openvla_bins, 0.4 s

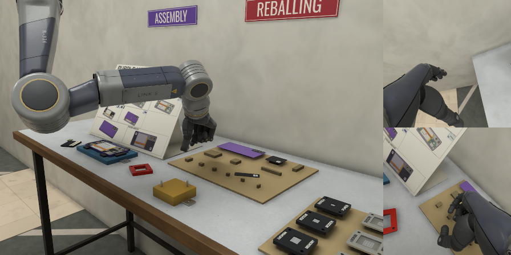R -7 60 836, -18 93 31, 35 -23 91, 16, tips 17 25 107, 17 69 108, 6 43 74, -10 41 66, -21 39 59. L -607 -434 1195, -1 97 25, -40 22 -89, 96, tips 15 12 123, 21 -106 124, 4 -106 125, -13 -107 122, -28 -104 102. Base. Camera 335, 1 -97 -25

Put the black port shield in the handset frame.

202 134 112 128 111 124 44 128 128 128 128 128 128 128 128 128 128 128 128 128 128 128 129 128 128 128 128 128 255 128 128 128 128 128 128 128 128 128 128 128 128 128 128 128 128 128 128
